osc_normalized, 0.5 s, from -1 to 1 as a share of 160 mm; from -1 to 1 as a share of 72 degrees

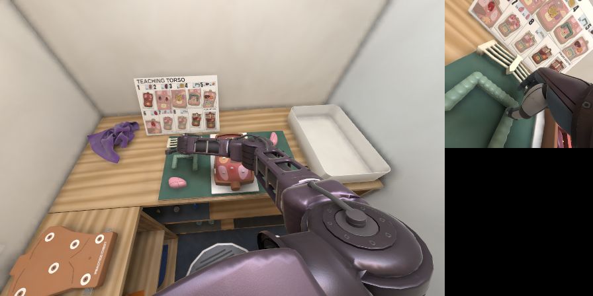R 596 -74 51, 0 0 -100, 94 -33 0, 27, tips 12 12 105, 12 66 106, 6 37 62, -8 34 55, -18 32 50. Base. Camera 120 -32 676, 56 -24 -79, -40 -91 0

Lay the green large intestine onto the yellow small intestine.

[0.003, -0.001, -0.160, -0.002, -0.004, -0.007, 0.58, 0.003, 0.027, -0.005, 0.005, -0.045, -0.006, -0.004, -0.001, -0.005, 0.000, 0.000, -0.006, 0.000, 0.000, 0.000, 0.000, 0.000, 0.000]
